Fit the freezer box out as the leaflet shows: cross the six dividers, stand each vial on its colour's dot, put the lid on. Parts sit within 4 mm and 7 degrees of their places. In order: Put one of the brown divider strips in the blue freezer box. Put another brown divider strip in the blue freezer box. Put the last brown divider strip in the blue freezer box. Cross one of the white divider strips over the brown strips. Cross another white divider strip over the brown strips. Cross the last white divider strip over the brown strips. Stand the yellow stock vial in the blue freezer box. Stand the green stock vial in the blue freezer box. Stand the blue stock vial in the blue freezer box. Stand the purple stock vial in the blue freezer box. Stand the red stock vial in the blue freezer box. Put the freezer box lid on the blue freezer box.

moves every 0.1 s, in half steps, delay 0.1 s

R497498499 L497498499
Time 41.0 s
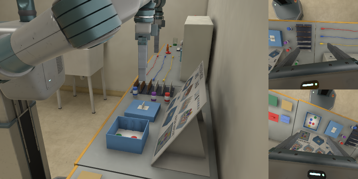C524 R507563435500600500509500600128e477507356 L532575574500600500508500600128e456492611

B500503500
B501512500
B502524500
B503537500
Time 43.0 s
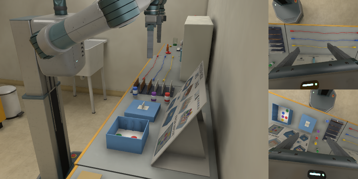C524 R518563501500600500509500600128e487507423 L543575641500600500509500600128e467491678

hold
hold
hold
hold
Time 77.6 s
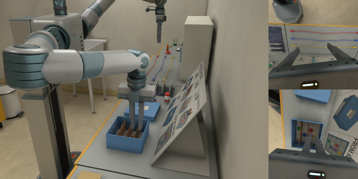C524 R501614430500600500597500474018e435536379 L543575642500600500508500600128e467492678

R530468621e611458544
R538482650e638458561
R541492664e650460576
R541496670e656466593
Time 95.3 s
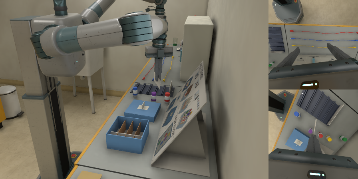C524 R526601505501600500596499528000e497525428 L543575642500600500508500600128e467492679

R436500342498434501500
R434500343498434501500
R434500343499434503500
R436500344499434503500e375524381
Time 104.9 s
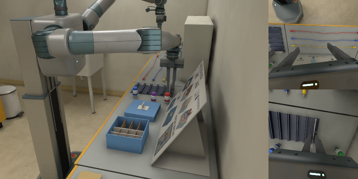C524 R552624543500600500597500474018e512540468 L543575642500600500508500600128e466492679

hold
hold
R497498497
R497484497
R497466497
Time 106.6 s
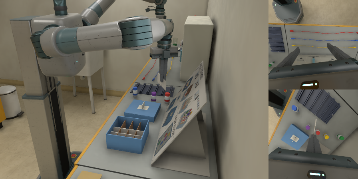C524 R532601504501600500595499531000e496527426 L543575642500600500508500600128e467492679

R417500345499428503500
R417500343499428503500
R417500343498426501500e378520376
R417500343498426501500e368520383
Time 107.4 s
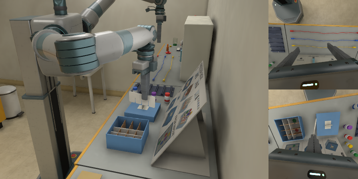C524 R508601455501600501544499590000e455534387 L543575642500600500508500600128e467492679

R438522386498458501500
R453530415
R472528451498488501500
R485522476
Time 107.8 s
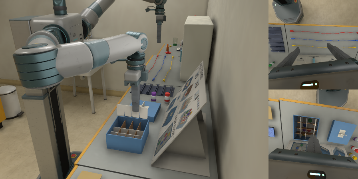C524 R499605439501600500527499596000e438539379 L542575642500600500508500600128e467492679

hold
R497506499
hold
hold
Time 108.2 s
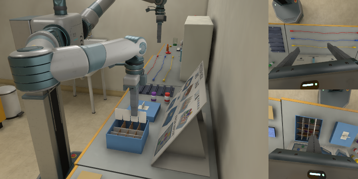C524 R499607438500600500526500597000e437540379 L543575642500600500508500600128e467492678

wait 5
R499498503
hold
hold
hold
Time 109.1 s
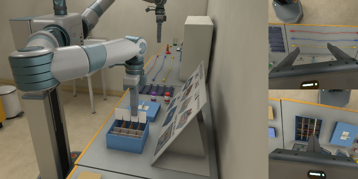C524 R499607438500600500526500597000e438540379 L543575642500600500508500600128e467492679

hold
R498506501
R500514500
R500526500
R500534500
R498544501
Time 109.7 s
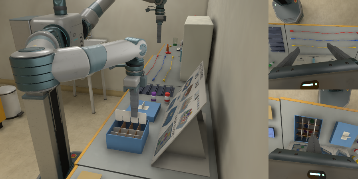C524 R499610438500600500526500597000e438541379 L543575642500600500508500600128e467492679

R498552501
R497560499
R498562501
R497552499
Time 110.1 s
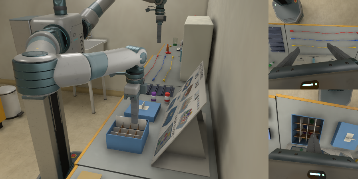C524 R499618438500600500526500597000e438544379 L543575642500600500508500600128e467492679

R498534501e505506502
R498518501
hold
hold
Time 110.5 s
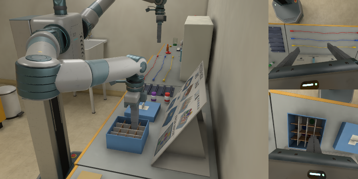C524 R499624438500600500526500597000e439545379 L543575642500600500508500600128e467491679

hold
hold
hold
R498502501502500499514
hold
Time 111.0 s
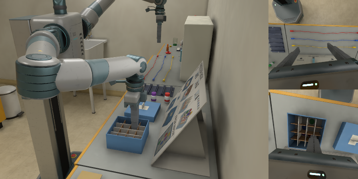C524 R499624438500600500526500597012e439545379 L543575642500600500508500600128e467491679

R497502499
hold
R496488501
R496474501498500501500
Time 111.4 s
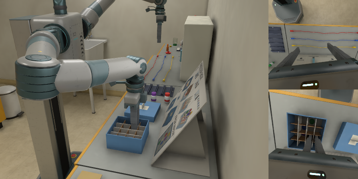C524 R499624438500600500526500597014e438545379 L543575642500600500508500600128e467491679

R499452503
R499430504
R509422518
R521430541500502500500
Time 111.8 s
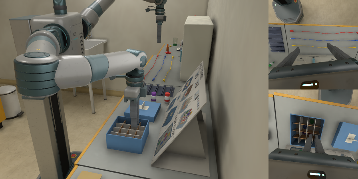C524 R500616439500600500526500597014e439542379 L543575642500600500508500600128e467491679

R543448574500504500528e589470534
R563468607500506500500e625472553
R580482629500508500500e649472574
R587492643500508500500e657476589
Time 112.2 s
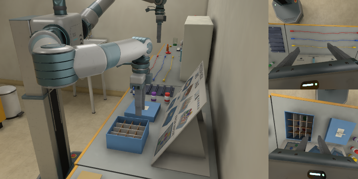C524 R508609453500600500528500596042e455538387 L543575642500600500508500600128e467492678

R588496647500510500500
R587498650501510497500
R587498650501510497500
R587498650501510497500
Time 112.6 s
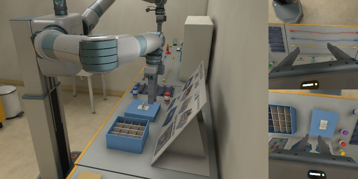C524 R522609476500600499534501594042e479535404 L543575642500600500508500600128e467492678

R591498648501510497500e617494633
R594498645501510497500
R599498637501508497500
R605500622502508499500
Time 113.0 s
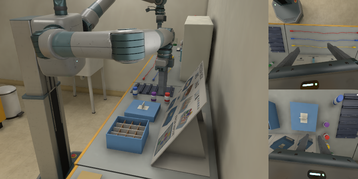C524 R537609500500600499539501592042e497534426 L543575642500600500508500600128e467492679

R606500590502508499500
R600502549
R584510515501504497500
R563526493
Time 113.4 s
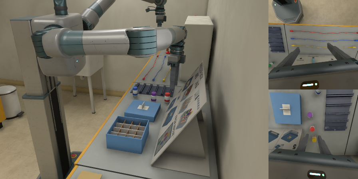C524 R553609512499600500542501591042e505536442 L543575643500600500508500600128e467492679

R540534486
R519532487
R506518494
R501508497
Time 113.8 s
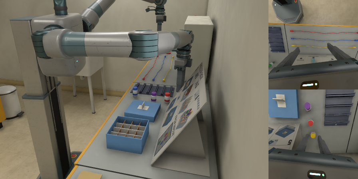C524 R558614511500600500542500591042e506540444 L543575642500600500508500600128e467492679

hold
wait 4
R497498497
R496498495
hold
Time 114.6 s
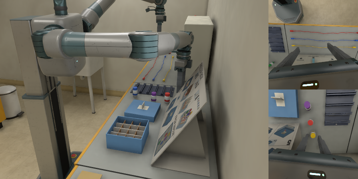C524 R559615511500600500542500591042e506540443 L543575642500600500508500600128e467492679

hold
hold
hold
R497506499
R499514498
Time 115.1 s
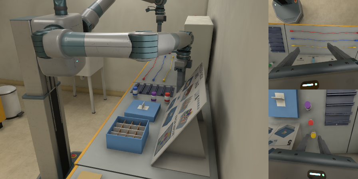C524 R558615510500600500542500591042e506540443 L543575642500600500508500600128e467492679

R499524498
R499526496
R497522497
R497514497
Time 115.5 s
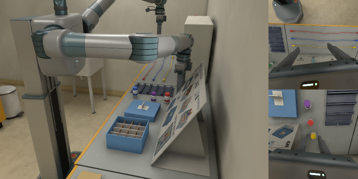C524 R559619510500600500542500591042e506542443 L543575642500600500508500600128e467492679

R497506499499502498500
R497502499499502498476
hold
hold
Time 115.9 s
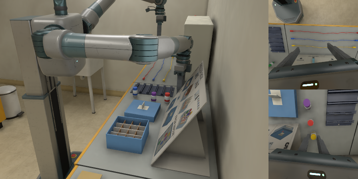C524 R559620510501600500543500590023e506543443 L543575642500600500508500600128e467492679

hold
R497496499
R497484499500500500494
R497466499
R497432499
R497404497e496448501
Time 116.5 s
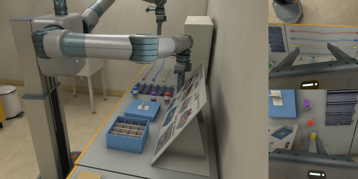C524 R559617510501600500543500590023e506540443 L543575642500600500508500600128e467492679

R488386496e493434498
R476386493
R455414486
R434446475
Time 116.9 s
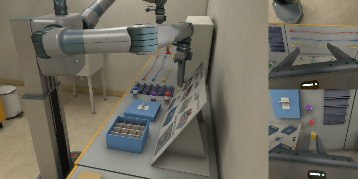C524 R557600510501600500543500590023e504530441 L543575642500600500508500600128e467492679

R414474448
R400488416
R397494388501498502500
R400498368
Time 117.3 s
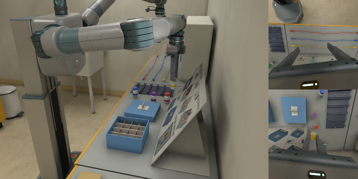C524 R544596502501600499543500590023e496528427 L543575642500600500508500600128e467492679

R407500357501494502500e401506370
R413500350501492502500
R416500347501488502500
R420500346499488503500
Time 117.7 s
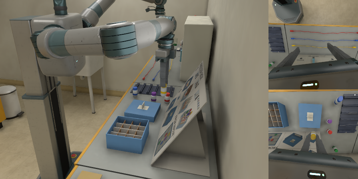C524 R530596479501600500540499592023e480530405 L543575642500600500508500600128e467492679

R422500345499488503500
R423500347499488503500e370518408
R423500347498488501500e364520416
R423500349498488501500e361518426
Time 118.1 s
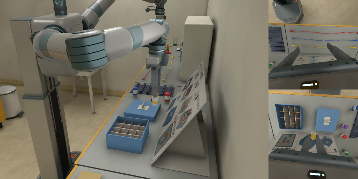C524 R518596455501600500534499594023e459533389 L543575642500600500508500600128e467492679

R426506356498488501500
R432512367500490500500
R446522394498492501500
R460528423
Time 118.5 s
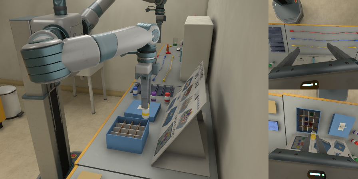C524 R507597432501600500528499596023e437537379 L543575642500600500508500600128e467492679

R476528456
R488522479
R494512494500500500500
hold
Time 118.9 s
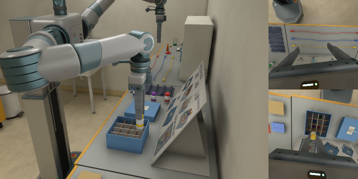C524 R504602424500600500526500597023e432540378 L543575642500600500508500600128e467492678

hold
hold
hold
hold
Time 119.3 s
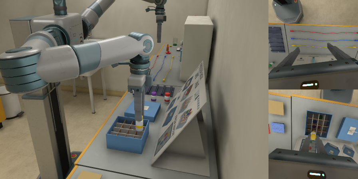C524 R504602424500600500526500597023e432540378 L543575642500600500508500600128e467492678

hold
hold
hold
R499498503
R499498504
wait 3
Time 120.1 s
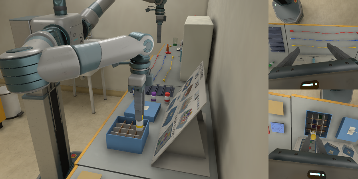C524 R504602424500600500526500597023e432540378 L543575642500600500508500600128e467492678

hold
R497508499
R499518498
R499528498
R500536500
R498546501
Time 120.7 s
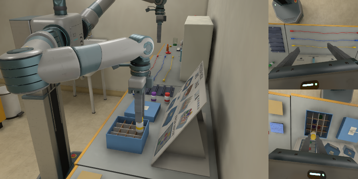C524 R504605424500600500526500597023e433541378 L543575642500600500508500600128e467492678

R498556501
R498560501
R498558501
R498544501
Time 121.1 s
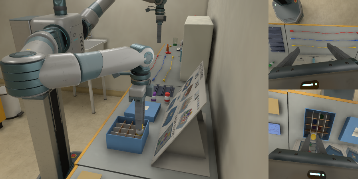C524 R504614424500600500526500597023e433544378 L543575642500600500508500600128e467492679

R498530501
hold
hold
hold
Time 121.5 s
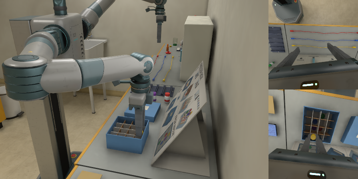C524 R504619424500600500526500597023e433545378 L543575642500600500508500600128e467492679

hold
R498500501500500500510
R498500501500500500509
hold
hold
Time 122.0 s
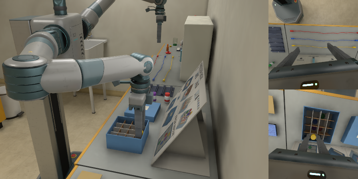C524 R504619424500600500526500597032e433545378 L543575642500600500508500600128e467492678

R496496501
R496484501
R499470503e503486501
R502454512e512478504
R507448527e529478509
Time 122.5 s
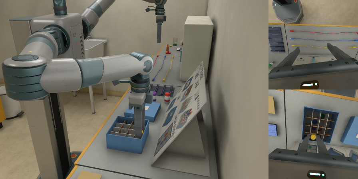C524 R504617424500600500526500596032e433543378 L543575642500600500508500600128e467492678

R519450561e554480515
R533462594500500500510e588482528
R543476627e619482543
R551488645e637480558
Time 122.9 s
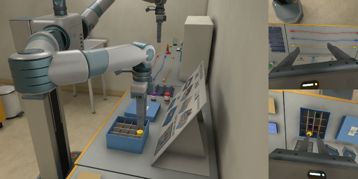C524 R507610434501600500526500596042e444540381 L543575642500600500508500600128e467492678

R552494653
R553496655
R551498656
R553498655e637490600
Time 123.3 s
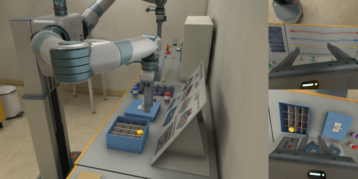C524 R516609458500600499526501597042e466537393 L543575642500600500508500600128e467492678

R555500655e632490610
R558498653e624488617
R568500650
R580498642
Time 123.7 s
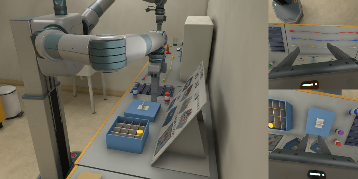C524 R525609483500600499526501596042e486535411 L543575642500600500508500600128e467492679

R595498630
R609498616
R624498598
R637498581
